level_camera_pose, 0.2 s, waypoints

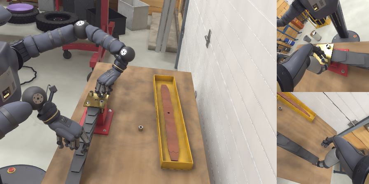R -168 692 715, 0 100 0, 99 0 -10, 61, tips 15 9 125, 24 85 126, 6 85 126, -10 40 66, -22 39 60. L -100 745 1146, 0 100 0, 82 0 57, 27, tips 15 -26 124, 23 -68 125, 6 -68 125, -10 -41 63, -21 -39 57. Base. Camera 892, 5 53 85, 100 -8 0
R458673429500600500599500490061t500500500i500500500m500500500r500500500l500500500 L475686537500600500582500557027t500500500i500500500m500500500r500500500l500500500 B500500500

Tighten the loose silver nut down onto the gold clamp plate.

R458673429500600500600500490061i500499500l501499498 L475686536500600500546500589028i500499500r500500502l500500502 B500500501
